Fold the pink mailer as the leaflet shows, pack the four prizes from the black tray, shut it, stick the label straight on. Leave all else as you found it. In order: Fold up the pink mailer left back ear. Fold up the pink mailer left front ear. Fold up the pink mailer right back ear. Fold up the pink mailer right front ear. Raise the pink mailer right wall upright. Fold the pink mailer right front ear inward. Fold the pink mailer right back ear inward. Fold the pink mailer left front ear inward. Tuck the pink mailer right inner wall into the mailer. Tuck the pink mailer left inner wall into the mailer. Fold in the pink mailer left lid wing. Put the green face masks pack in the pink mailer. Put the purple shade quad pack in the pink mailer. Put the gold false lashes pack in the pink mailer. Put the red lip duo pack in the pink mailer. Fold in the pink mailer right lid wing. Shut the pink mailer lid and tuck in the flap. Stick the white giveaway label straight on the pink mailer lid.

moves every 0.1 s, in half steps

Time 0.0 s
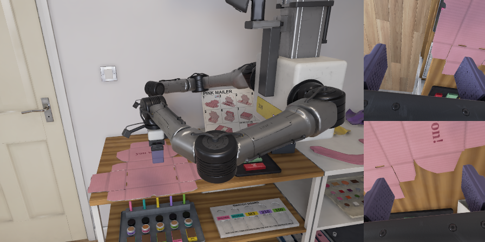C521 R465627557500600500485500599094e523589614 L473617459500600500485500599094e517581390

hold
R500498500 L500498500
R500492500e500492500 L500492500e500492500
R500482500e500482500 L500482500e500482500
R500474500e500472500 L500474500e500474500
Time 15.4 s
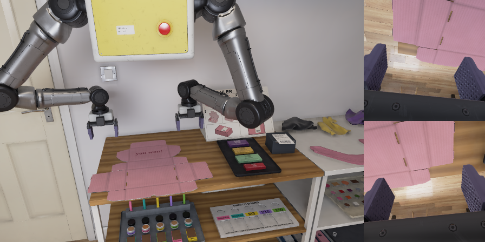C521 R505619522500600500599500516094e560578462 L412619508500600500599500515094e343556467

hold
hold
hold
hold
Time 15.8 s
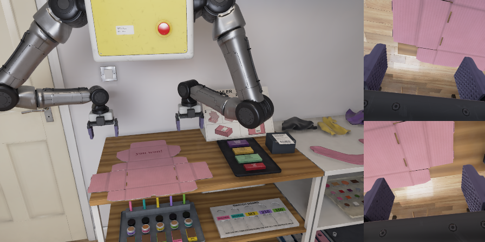C521 R505619523500600500599500516094e559578461 L412619509500600500599500515094e343556468

R479530490500500500476 L495520508500500500460
R455558482 L493540513500500502460
R444572475 L490550517500500502460
R446570477 L492548517500500502460
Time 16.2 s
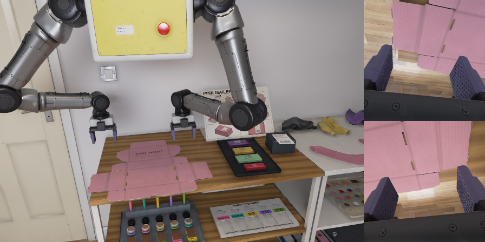C521 R498629520500600500599500516082e553580460 L411626511499600500599501515080e345558469

R448570477 L492548517500500502460
R446570477 L492548517500500502460
R448570477 L492548519500500500460
R448570477 L492548519500500500460
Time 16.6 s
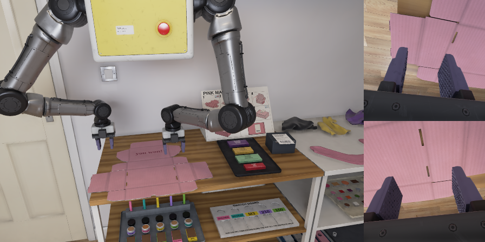C521 R485646514501600500599499516070e544582459 L409637515498600500599502515040e348561470

R448570479 L490548517500500502460
R446568477 L493548515500500502465
R446568477500502500500 L492548517
R450566479 L490546517
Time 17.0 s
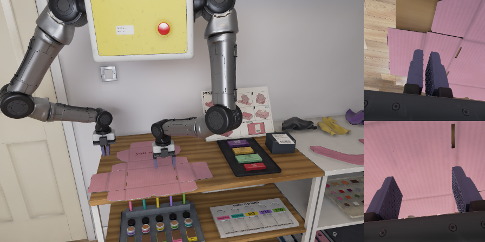C521 R475659510501600500599499515070e533583460 L408646519497600500599503515008e352565472

R469554487 L490548517500500502500
R490538495 L492548517
R502524500 L496548520500500502500
R500514500 L490548517
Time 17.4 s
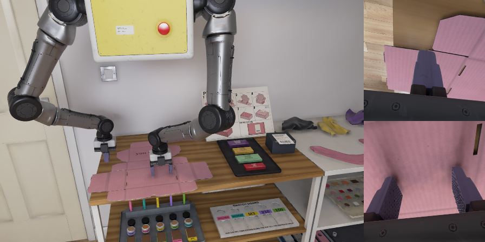C521 R471668508501600500599499515070e527584463 L406658523496600499599504515000e356568475

R500510500 L490548517
R502510500 L492544517500500502500e518514522
R502510500 L497528512e513508517
R500508500
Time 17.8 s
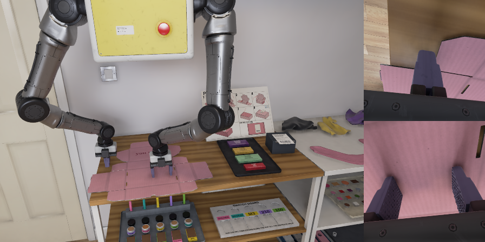C521 R471670508500600500599500515070e527584463 L404666526495600499599505515000e361571479

R500508500
R500508500500500500500
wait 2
R500512500 L500514498
R500514500 L504530498
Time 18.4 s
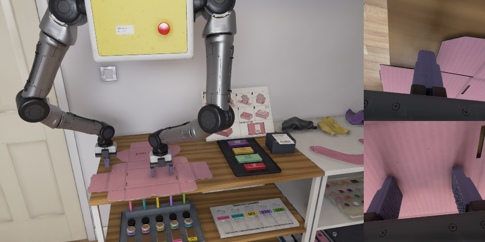C521 R471670508500600500599500515069e527584464 L404667525495600499599505515000e361571479

L506528499
L504516502
L508506503
L514502503
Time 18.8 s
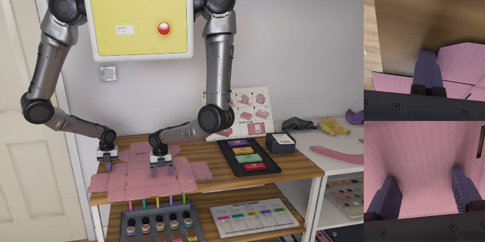C521 R471670508500600500599500515069e527584464 L406671525494600499599506515000e364573479

L516500503
L510498503500500496500
L508494503503500484500
L508488503505500472500
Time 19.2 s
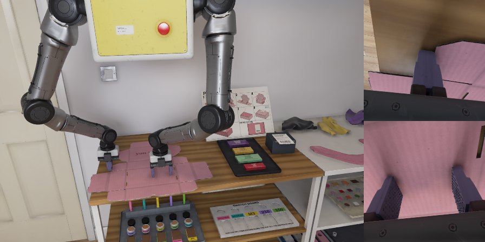C521 R471670508500600500599500515069e527584464 L407670525498600500599502515000e364573479

L510480501505500464500
L510476501505500462500
L514474501508500461500
L518472502507500463500
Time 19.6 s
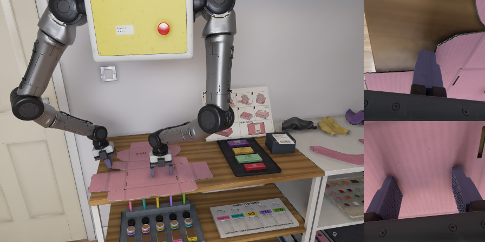C521 R471670508500600500599500515070e527584463 L408666526523597503596476515000e356568477

L524466504505500472500
L534464505501500484500
L550468506500500500500
L561476510499500514500
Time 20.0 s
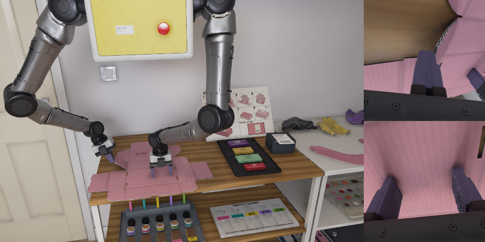C521 R471670508500600500599500515070e527584464 L412659527534594505593466514000e353566477

L571488510498500520500
L563494512496500524500
L559508511496500522500
L559522511498500518500e566536522
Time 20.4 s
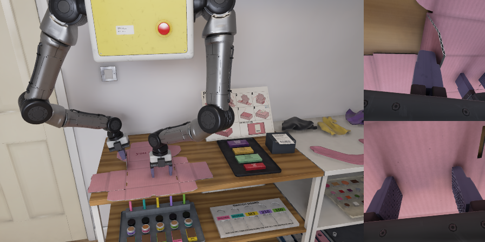C521 R471670508500600500599500515070e526584464 L427658529519598503597481515000e365574478

L547534508e556528521
L538538505500500502500
L522536504501500494500
L514530501501500488500
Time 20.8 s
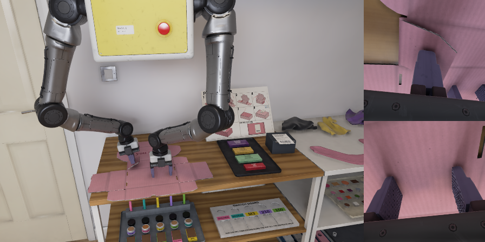C521 R471670508500600500599500515070e526584464 L435665530517599503597483515000e375578482

L506520501503498488500
L502512500503500490500
L500506500501500494500
L496496500
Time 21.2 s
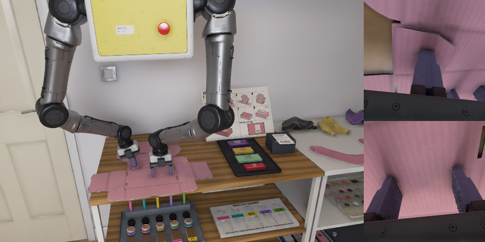C521 R471670508500600500599500515070e526584464 L437668530524597504596476515000e375579482

L488460499500500504500
L476424496499500508500
L461408492499500510500
L451414484497500510500
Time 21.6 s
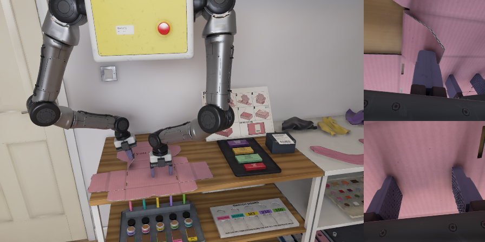C521 R471670508500600500599500515070e526584464 L432655529519598503597480515000e367575479

L450440457497500510500
L454470428497500510500e450468457
L460496408499500510500e462470448
L467512403499500510500e475476444
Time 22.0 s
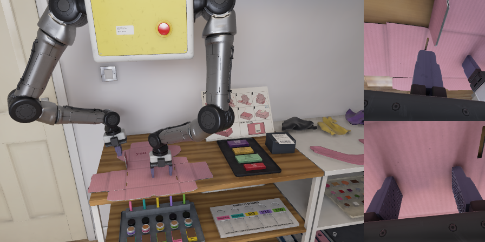C521 R471670508500600500599500515070e527584463 L422647517512599502598487515000e357568471

L471518399497500510500e483478442
L473518401497500510500e487480445
L471518401499500512500e489478445
L471520399499500512500
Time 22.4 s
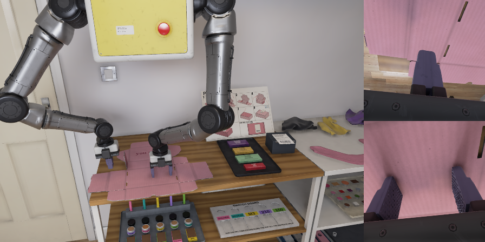C521 R471670508500600500599500515070e526584463 L416651495505600501599495515000e354564459

L475526403499500510500
L478536410497500510500
L489556423497500510500
L497568440499500510500
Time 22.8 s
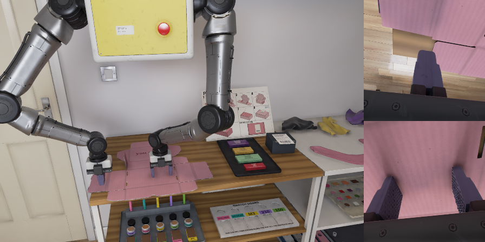C521 R471670508500600500599500515070e527584463 L412659476497600499599503515000e356562449

L501548466
L499518488
hold
hold
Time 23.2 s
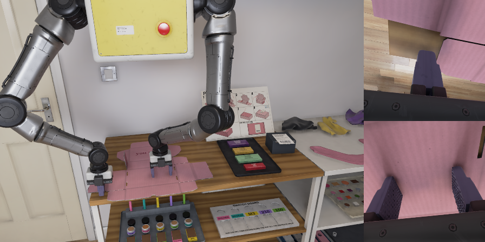C521 R471670508500600500599500515070e526584463 L412666472495600500599505515000e360564447

hold
hold
hold
L496500502
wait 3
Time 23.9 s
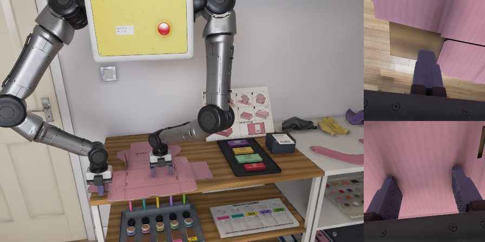C521 R471670508500600500599500515070e526584463 L412666472495600500599505515000e360564447

L504514502
L506528503
L508528503
L506516501
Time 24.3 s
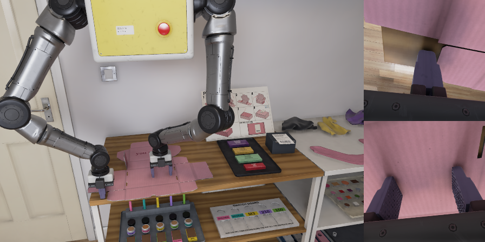C521 R471670508500600500599500515070e526584463 L413670472495600500599505515000e363566447

L510506503e507508509
L514502503
L516500503
L510498501500500496500
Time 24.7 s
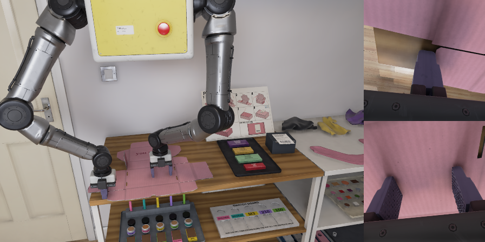C521 R471670508500600500599500515070e527584463 L415671473494600499599506515000e364567449

L506494501501500486500
L506488501505500472500
L508482501505500464500
L510478501505500462500
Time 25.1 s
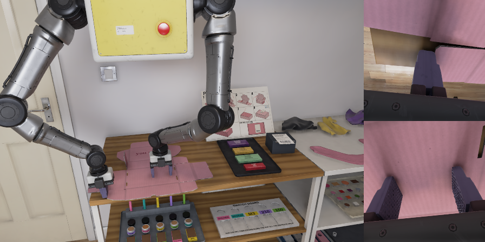C521 R471670508500600500599500515070e527584464 L415669473510599501598490515000e358564449

L512474501508500461500
L516470503507500463500
R502516500 L522466504505500472500
L532466505501500486500
